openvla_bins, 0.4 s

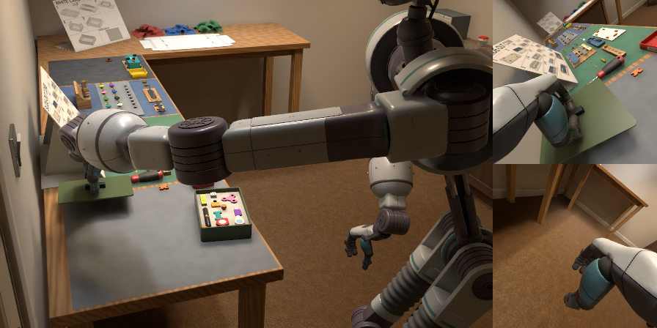R 401 338 1918, -2 89 46, -42 -43 80, 60, tips 21 18 153, 30 98 155, 6 98 154. L -435 70 1538, -4 90 44, 29 43 -85, 1, tips 24 -42 133, 27 -71 135, 9 -56 78. Base. Camera 1676, 2 -89 -45

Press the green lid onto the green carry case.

128 128 128 128 128 128 129 128 128 128 128 128 128 128 128 128 160 124 121 126 198 162 0 128 128 128 128 128 128 128 128 128 128 128 128
